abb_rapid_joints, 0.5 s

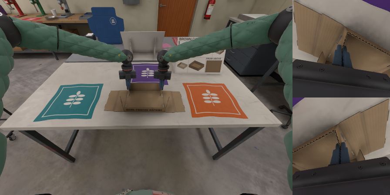R joints 107 28 -127 95 -61 70 68, 759 -109 60, -29 1 -96, -26 -96 7, 2. L joints 106 30 -124 95 -63 73 66, 763 126 60, -29 0 -96, 22 -97 -7, 2. Torso joints 646. Base. Head 0 45. Camera 147 1 587, 70 0 -71, 0 -100 0
T_ROB_R: MoveAbsJ [107.1,28.0,-126.5,95.3,-60.8,70.2,67.9], vmax, fine, tool0;
T_ROB_R: g_MoveTo 1.9;
T_ROB_L: MoveAbsJ [105.7,29.9,-124.5,95.0,-63.0,72.7,65.8], vmax, fine, tool0;
T_ROB_L: g_MoveTo 1.9;
Set_torso [646.3];
Set_base [0.0,0.0,0.0];
Set_head [-0.1,44.9];

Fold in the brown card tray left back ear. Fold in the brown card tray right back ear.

T_ROB_R: MoveAbsJ [106.8,26.1,-126.5,93.5,-59.7,69.9,89.0], vmax, fine, tool0;
T_ROB_R: g_MoveTo 0.0;
T_ROB_L: MoveAbsJ [106.9,27.2,-126.6,93.3,-60.3,71.1,86.4], vmax, fine, tool0;
T_ROB_L: g_MoveTo 0.0;
Set_base [0.1,-0.1,0.0];
Set_head [-0.1,44.8];
